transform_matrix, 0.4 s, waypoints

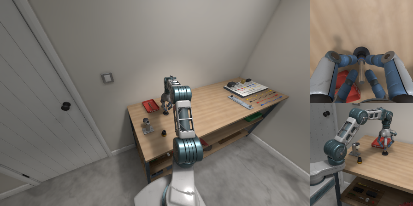R 667 -221 941, 0 0 -100, -45 89 0, 32, tips 0 -26 157, 26 0 158, 0 26 157, -26 0 157. Base. Camera 21 133 1572, 73 -27 -62, -35 -94 0
matrix: -0.893 -0.451 -0.002 0.667 -0.451 0.893 0.000 -0.221 0.001 0.001 -1.000 0.941; gripper: 0.032; thumb: 0.000 -0.026 0.157; index: 0.026 0.000 0.158; middle: 0.000 0.026 0.157; ring: -0.026 0.000 0.157
base: 0.000 0.000 0.000

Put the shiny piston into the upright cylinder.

matrix: -0.893 -0.450 -0.002 0.667 -0.450 0.893 0.000 -0.221 0.001 0.001 -1.000 0.942; gripper: 0.022; thumb: 0.000 -0.019 0.157; index: 0.019 0.000 0.158; middle: 0.000 0.020 0.157; ring: -0.019 0.000 0.157
